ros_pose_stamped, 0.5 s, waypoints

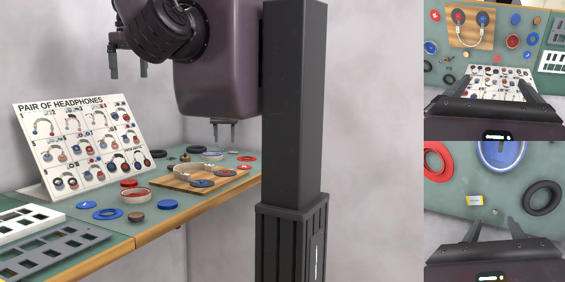R 448 -595 52, 4 -11 -99, 92 38 0, 58. L 440 -58 341, 0 0 -100, 0 100 0, 110. Base. Camera -443 804 375, 55 -81 -20, -83 -56 -1
right_pose: {position: {x: 0.4483, y: -0.5953, z: 0.0519}, orientation: {x: 0.555, y: 0.830, z: -0.033, w: 0.048}}
right_gripper: {position: 0.0584}
left_pose: {position: {x: 0.4403, y: -0.0583, z: 0.3410}, orientation: {x: 0.000, y: -1.000, z: -0.001, w: 0.001}}
left_gripper: {position: 0.1100}
base: {forward: 0.0000, left: 0.0000, turn_left: 0.000}

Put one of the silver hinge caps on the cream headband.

right_pose: {position: {x: 0.4482, y: -0.5959, z: 0.0362}, orientation: {x: 0.555, y: 0.830, z: -0.034, w: 0.052}}
right_gripper: {position: 0.0304}
left_pose: {position: {x: 0.4400, y: -0.0575, z: 0.3412}, orientation: {x: 0.000, y: -1.000, z: -0.002, w: 0.001}}
base: {forward: 0.0000, left: -0.0001, turn_left: 0.000}
